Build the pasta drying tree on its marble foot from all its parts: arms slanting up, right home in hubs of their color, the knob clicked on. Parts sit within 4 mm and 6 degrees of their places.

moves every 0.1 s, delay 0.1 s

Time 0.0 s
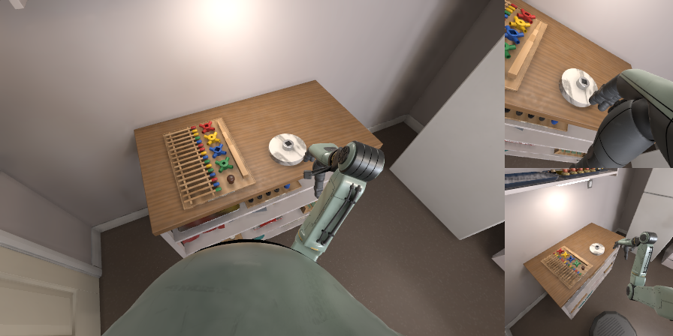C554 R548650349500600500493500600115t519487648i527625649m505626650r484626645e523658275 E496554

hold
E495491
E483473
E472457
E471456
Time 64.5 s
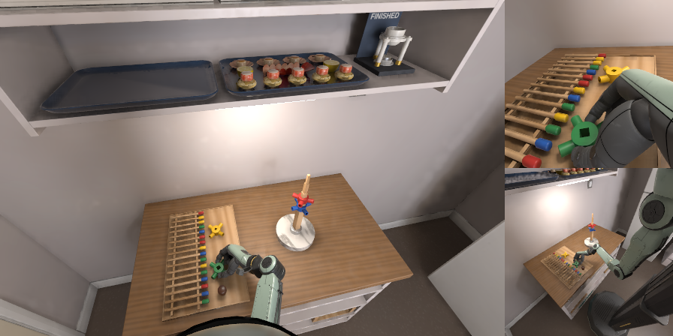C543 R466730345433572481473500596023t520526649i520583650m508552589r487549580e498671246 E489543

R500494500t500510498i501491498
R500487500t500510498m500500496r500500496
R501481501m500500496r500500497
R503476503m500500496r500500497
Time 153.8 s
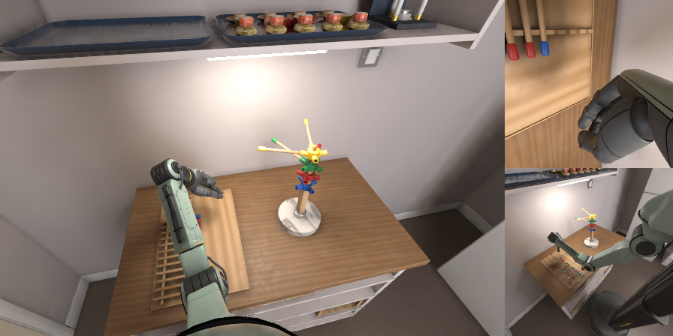C543 R464671389576565501460544580003t521548646i530570649m508569648r487548576e470650296 E489543

R460518496503513524500
R460518496502514524500
R460517496501514525500
R463515497501513523500
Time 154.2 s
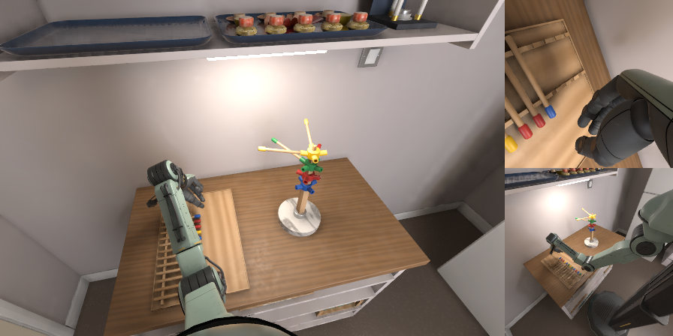C543 R445679387546588491465527590013t520540648i531572649m508573650r487548579e469650295 E489543

R466515497500512521500
R471516497500510518500
R477517498500508515500
R486520499500506511500
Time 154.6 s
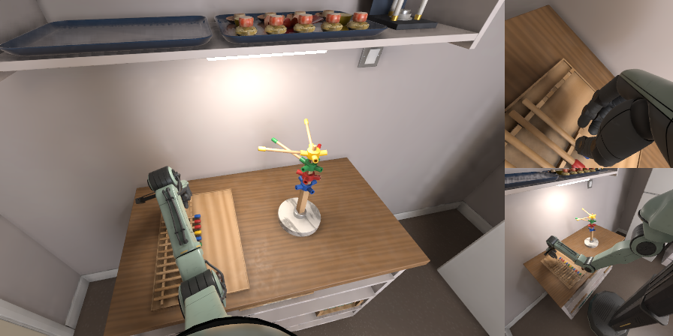C543 R426687385512598485476517596013t520540648i531572649m508572650r487548579e469652293 E489543

R493521499500503506500
R498513500
hold
hold
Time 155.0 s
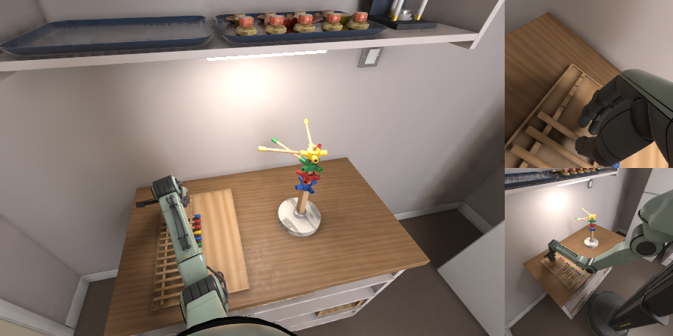C543 R423694385503599484479516596013t520540648i531572649m508572650r487548579e470653291 E489543

hold
R501505499500501500500
R501510499
R501511499
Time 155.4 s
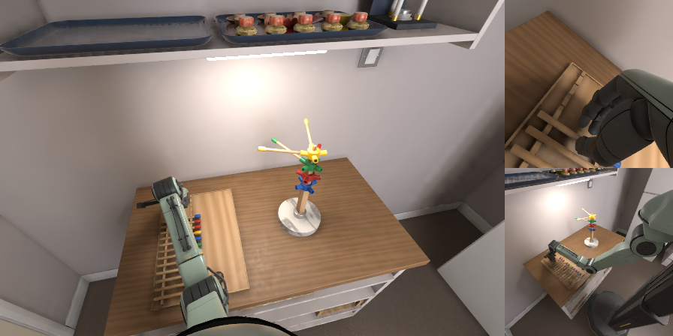C543 R423696384503599484480516597013t520540648i531572649m508572650r487548579e471654291 E489543

R500509500
R500507500
R500505500
R500503500
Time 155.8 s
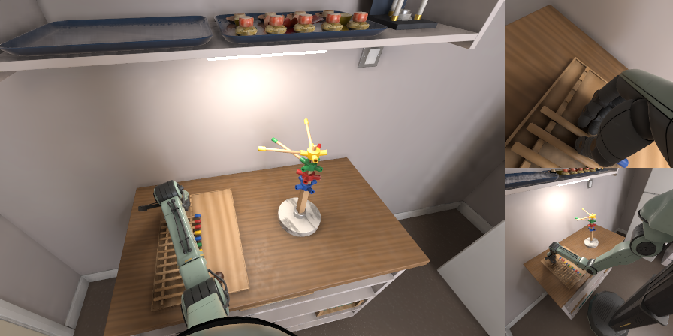C543 R423700384503599485480516597013t520540648i531572649m508572650r487548579e471654290 E489543

hold
Rt500499500m500498500
Ri500497500m500495500
R500502500m500495500
Ri500497501m500495500
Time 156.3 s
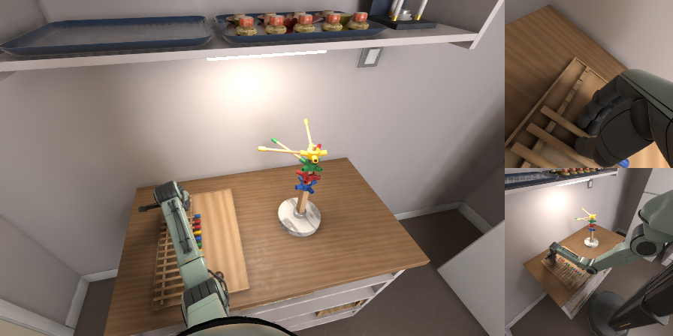C543 R423700385503599485480516597011t520540648i531570649m508569650r487548579e471654290 E489543

Ri500497501m500495500
Ri500496500m500495500
Ri500494499m500499499
Rt500504499i500499499m500498498
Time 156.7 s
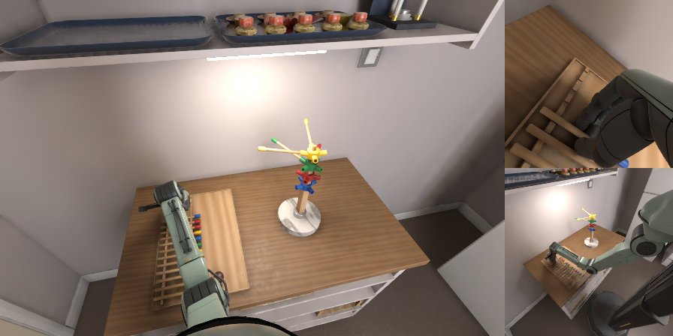C543 R423700385503599485480515597007t520539649i531566650m508565651r487548579e471654290 E489543

Rt501509498i499499499m500496498r500500497
Rt501513497i499497499m499494498r500500496
Rt501512497
Ri499496499m499494497r500500497
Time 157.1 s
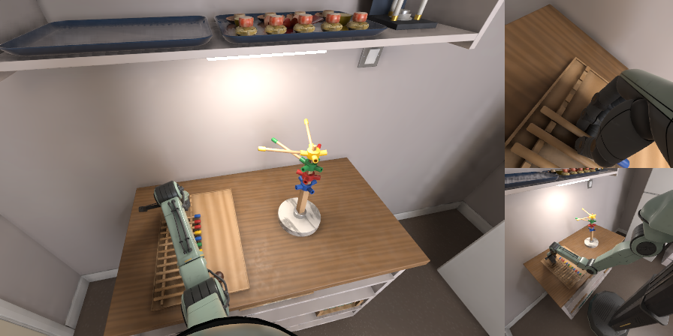C543 R423700385503599485480516597006t520540648i530565650m508565650r487549577e471654290 E489543

Rr500500497
Rr500500497
Rm500494497r500501497
Rr500501497
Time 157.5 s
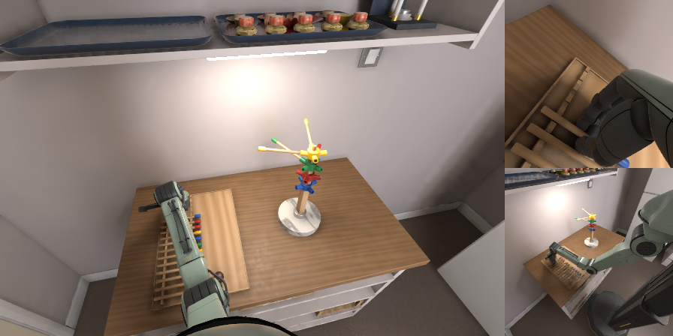C543 R423700385503599485480516597005t519540648i530565650m508565650r487549573e471654290 E489543

R501499500
R501496500r500501497
R500491500
R500488500
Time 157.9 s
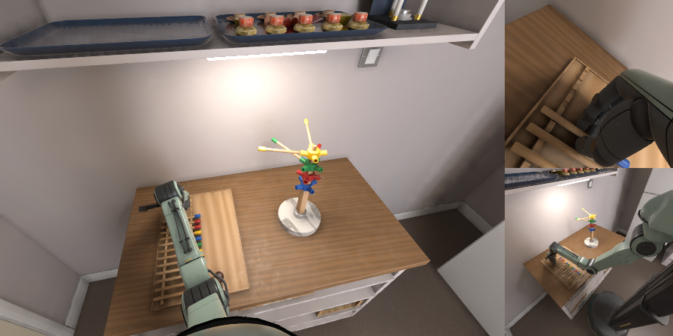C543 R423699384503599484480516597005t520540648i530565650m508564650r487550569e471654290 E489543

R502486500r500502499
R505485499
R513484499500500501500
R523484499499499502500
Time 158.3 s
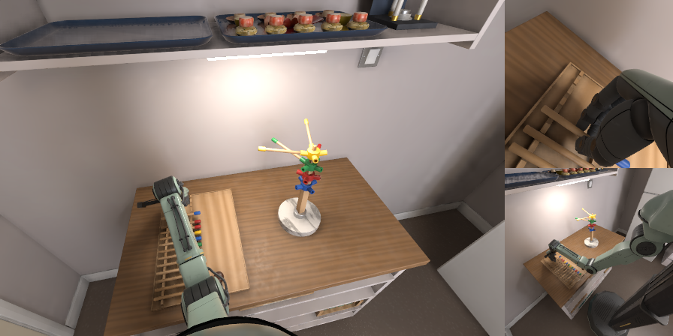C543 R425692384503599485480515597005t520540648i530565650m508564650r487552567e472654290 E489543

R535483498499497503500
R545483496500496504500
R553483493500496504500
R557482491501496504500
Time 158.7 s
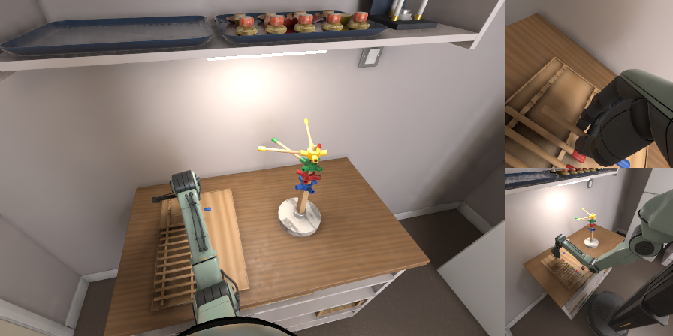C543 R442685383498599485475514596005t520540648i530565650m508564650r487552567e482658288 E489543

R558482489502495504500
R559482488503495503500
R559481488503496503500
R558481487504497503500
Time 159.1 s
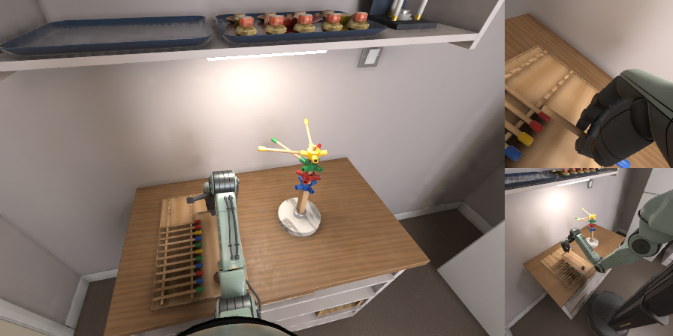C543 R464677379494599489468509594005t520540648i530565650m508564650r487552567e491661284 E489543

R558481486505497503500
R558480484505497502500
R557481482506497502500
R556481481507497502500
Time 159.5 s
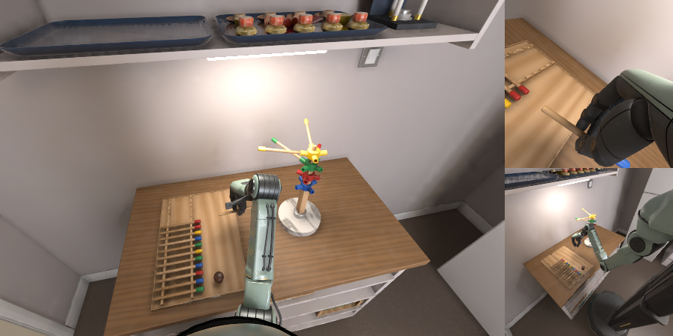C543 R493667371489599498463498593005t520540648i530565650m508564650r487552567e505664278 E489543

R557481480508498501500
R557481479508498500500
R557482481509499500500
R558483484510499500500
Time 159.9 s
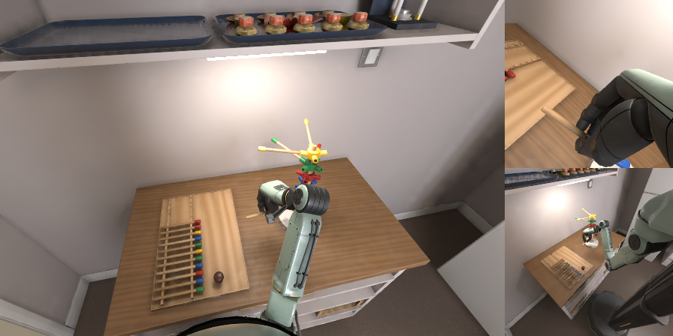C543 R518659363487598512460484590005t520540648i530565650m508564650r487552567e515664273 E489543

R558484489511499500500
R559484495511499500500
R560486502512500500500
R559487509513501500500
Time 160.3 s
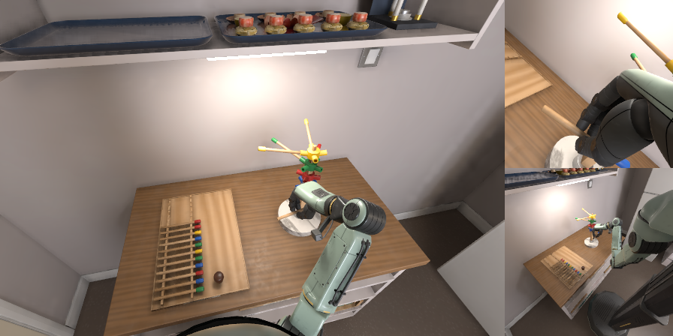C543 R544651360486595529458468585005t520540648i530565650m508564650r487552567e527662271 E489543

R557488517513501500500
R553490525514500500500
R546493534514501499500
R539495540514502499500
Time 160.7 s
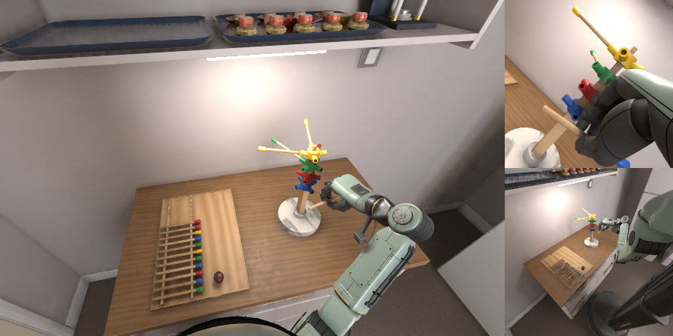C543 R568646369485587548459451577005t520540648i530565650m508564650r487552567e539655275 E489543

R529499542512502500500
R520503541510502500500t500512497m499495498
R510505538507503499500
R502507532505503499500
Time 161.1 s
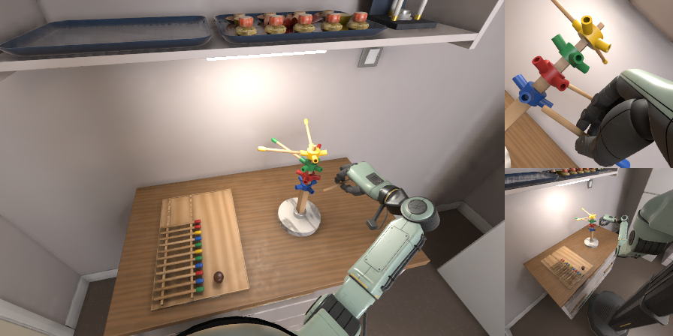C543 R581645387486577562461438568005t519541649i530565650m508565650r487552567e544649282 E489543

R496508525
R492507519
R493505511
hold
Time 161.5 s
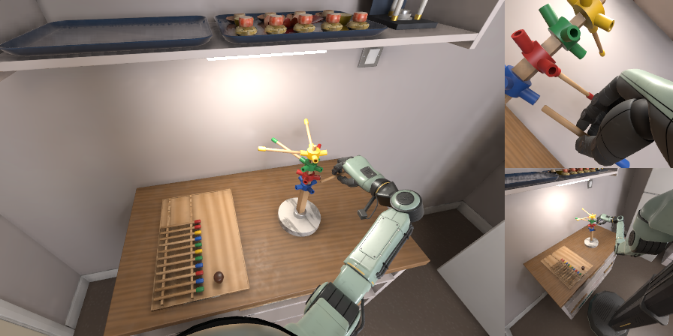C543 R580648398488575564462437567005t519541649i530566650m508565650r487552567e544648285 E489543

hold
hold
hold
R496499503500498499500
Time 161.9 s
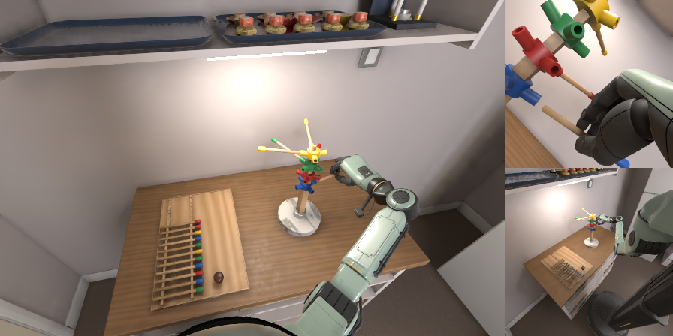C543 R579648398488575565462437567005t519541649i530566650m508565650r487552567e543648285 E489543

R493497504500496498500
R493498502
R495500500500499500500
R496500499
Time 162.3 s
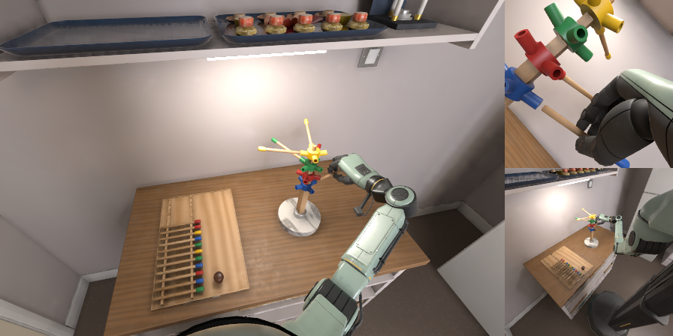C543 R577648399487576564458437566005t519541649i530566650m508565650r487552567e543647286 E489543

R496500498
R495501498
R495501498
R497500499
